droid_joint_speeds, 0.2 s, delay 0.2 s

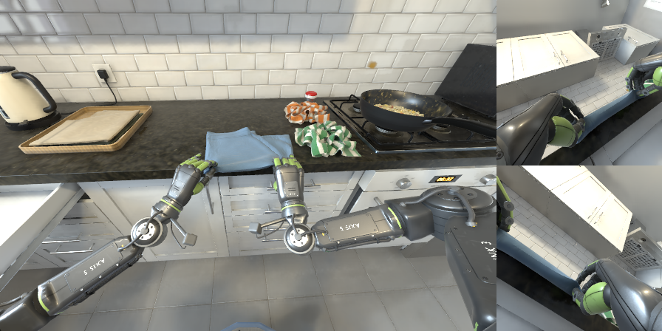R joints 78 36 -114 122 -43 -94 110, 523 -87 920, 94 7 -33, 33 3 94, 0, tips 19 47 120, 21 69 124, 0 54 128, -13 56 122, -27 84 110. L joints 19 49 -41 122 -67 -22 112, 505 112 921, 82 -47 -34, -29 17 -94, 0, tips 21 -53 117, 21 -70 124, 4 -51 128, -12 -55 122, -28 -87 110. Torso joints 302. Base. Head 0 40. Camera 105 1 1281, 76 0 -64, 0 -100 0

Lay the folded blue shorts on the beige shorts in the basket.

[0.00, 0.00, 0.00, 0.01, 0.00, 0.00, 0.00, 0.20, 0.000, -0.127, -0.002, 0.000, 0.058, -0.001, 0.004, 0.125, -0.010, 0.005, 0.056, -0.009, 0.005, -0.002, -0.001, 0.00, 0.00, 0.00, 0.01, 0.00, 0.00, 0.00, 0.20, -0.002, 0.127, -0.005, 0.000, -0.047, 0.000, 0.003, -0.103, -0.023, -0.004, -0.097, -0.009, 0.000, -0.013, -0.002, 0.000, 0.000, 0.000, 0.00, 0.00, 0.00]
